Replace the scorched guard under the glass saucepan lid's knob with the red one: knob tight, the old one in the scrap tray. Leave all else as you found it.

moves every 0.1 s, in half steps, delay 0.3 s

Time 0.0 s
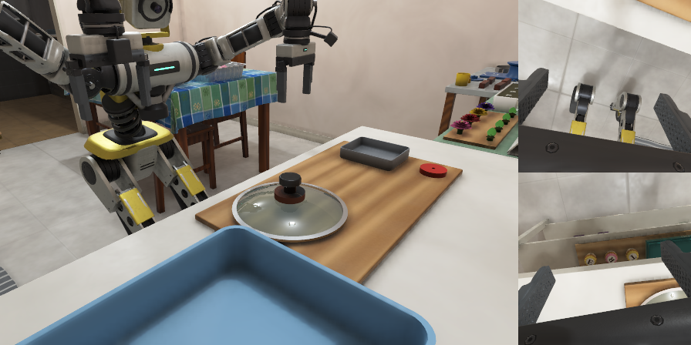C524 R436541406500600500559500581110e366491423 L522551477500600500441500419110e516507548

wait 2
R498500498
R494500496500502498500
R490498493500506494500
R487498489501506492500e478506503
R483498487501508492500e474506506
R481498487501508490500e468510506
R479500485503510488500e464516504
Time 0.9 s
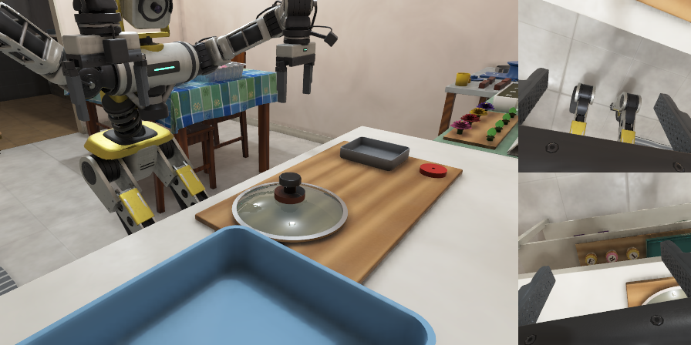C524 R435541405502600500561499579110e364492423 L522551477500600500441500419110e516507548

R477502483503510486500e460522504
R477504483505512484500e458526505
R477506485505512482500e456532503
R479510489507510482500e456536503
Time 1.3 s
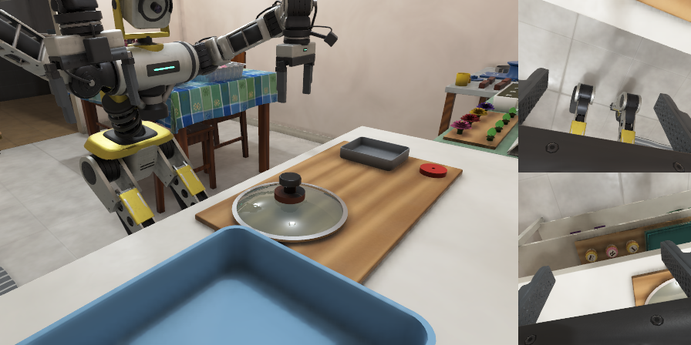C524 R430540401511599501566492575110e355495424 L522551477500600500441500419110e516507548

R483514491507508480500e458542501
R492516493509508477500e462548498
R498518496511506477500e466552496
R504520500511504477500e472558494
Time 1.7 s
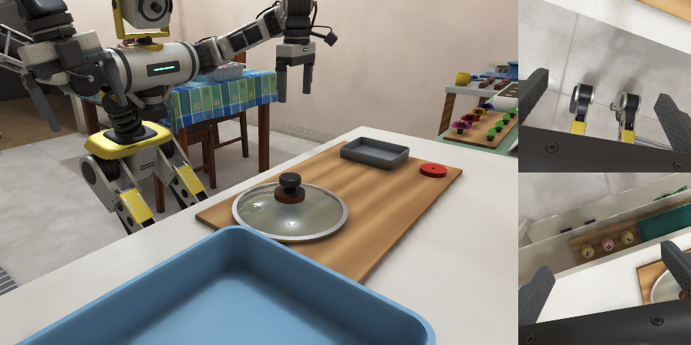C524 R426542399525597504569479569110e346503424 L522551477500600500441500419110e516507548

R510520505511502477500e476560494
R517520509511500477500e483560491
R521520513511496479500e493560486
R521520515511494485500e501556484
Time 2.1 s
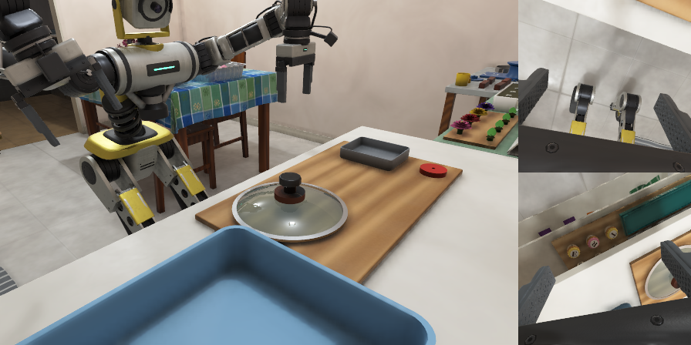C524 R426546398541590510567462564110e340515423 L522551477500600500441500419110e516507548

R521518517509492489500e509554481
R517518517508490494500e515550479
R515518515506486500500e521542479
R513518515504484504500e527534478
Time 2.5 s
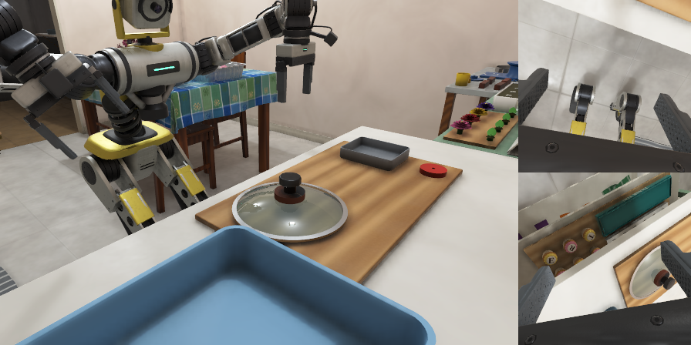C524 R430550401552583519559448562110e339528420 L522551477500600500441500419110e516507548

R511516513500484508500e529532478
R511514513499484510500e533524478 Le498498500
R511510511497484510500e535516478
R513506513493480512500e539508478 Le500502500
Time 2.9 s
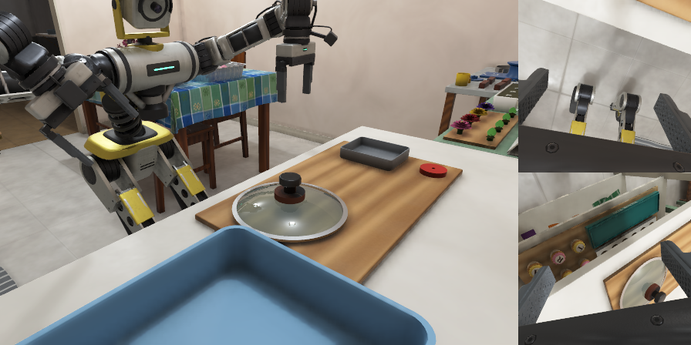C524 R433554404550582527553446566110e345536415 L522551477500600500441500419110e516507548

R513502511491482515500e541500475
R511498509491484515500e539492482 Le500500500
R510496507489484515500e539490486
R508492505487484515500e537484484 Le500502500
